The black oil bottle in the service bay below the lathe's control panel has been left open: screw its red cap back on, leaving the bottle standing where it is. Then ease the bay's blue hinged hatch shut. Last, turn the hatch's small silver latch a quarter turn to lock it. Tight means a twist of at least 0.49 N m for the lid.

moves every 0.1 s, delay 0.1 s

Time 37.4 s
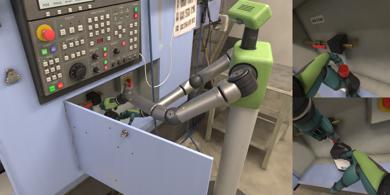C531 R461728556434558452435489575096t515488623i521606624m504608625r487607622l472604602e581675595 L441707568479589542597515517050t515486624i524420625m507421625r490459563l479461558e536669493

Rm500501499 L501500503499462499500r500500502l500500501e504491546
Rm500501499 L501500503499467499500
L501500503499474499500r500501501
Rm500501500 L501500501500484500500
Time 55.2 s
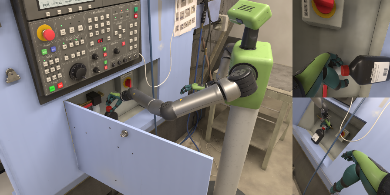C531 R575713611448585510417447516096t515488623i521605624m504607625r487607622l472604602e657648671 L441706569434573483539513409051t516486624i523419626m506420625r490459564l479462557e529658486

Li500502500r500500502l500500502
hold
hold
Ll500499501
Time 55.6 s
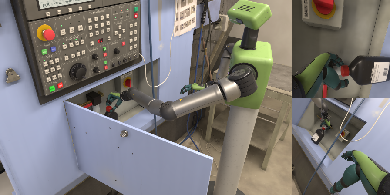C531 R575713611448585510417447516096t515488623i521605624m504607625r487607622l472604602e656649671 L441706569435574483539514409049t516486625i524421626m506421625r490460566l479462559e529658486

hold
hold
hold
hold
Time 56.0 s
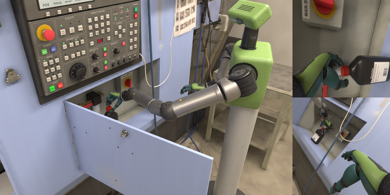C531 R575713611448585510417447516096t515488623i521605624m504607625r487607622l472604602e656649671 L441706569435574483539514409049t516486625i523421626m506421625r490459566l478461560e529658486

hold
hold
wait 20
L498500501t499496500i500505500m500504500
L497499502t499490500i500510500m500510500
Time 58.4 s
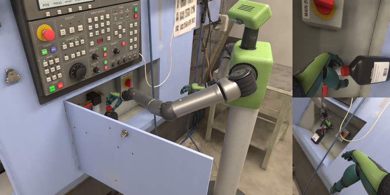C531 R575713611448585510417447516096t515488623i521605624m504607625r487607622l472604602e656649671 L441706569435574483539514409049t516485625i523421626m506421625r490459566l478461560e529658486

Lt500488500i500512500m500512500
Lt500489500i500499500m500511500
Lt501495499i499504499m500501500
L500501499t502481494i498513496m500505497r500500497l501500498
